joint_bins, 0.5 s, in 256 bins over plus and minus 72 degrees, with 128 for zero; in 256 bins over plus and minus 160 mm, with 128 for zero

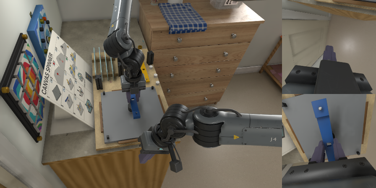R joints 41 17 -94 87 -66 -45 62, 276 -38 927, -1 -1 -100, -100 0 1, 28. L joints -31 32 -19 115 -4 -57 -50, 291 250 965, 37 0 -93, -93 0 -37, 0. Torso joints 786. Base. Camera 373 506 1572, -16 -65 -74, -98 19 4

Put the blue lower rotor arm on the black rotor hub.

128 128 128 127 129 128 126 1 128 128 128 128 128 128 128 0 128 128 128 128
